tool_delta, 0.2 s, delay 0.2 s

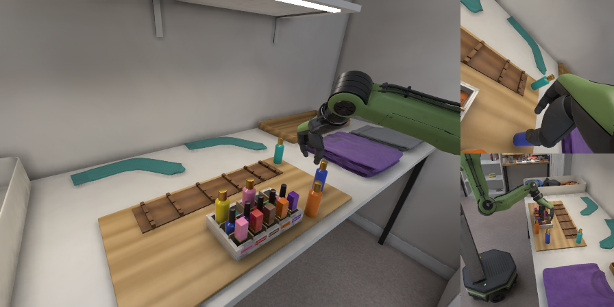R 236 267 530, 26 96 8, -33 1 94, 18, tips 15 24 124, 15 70 126, 7 43 74, -10 41 66. Base. Camera 418, 2 45 89, 100 -3 0

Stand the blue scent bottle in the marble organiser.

R449511522508499533501t500499500i500500500m500500500r500500500 B500500500
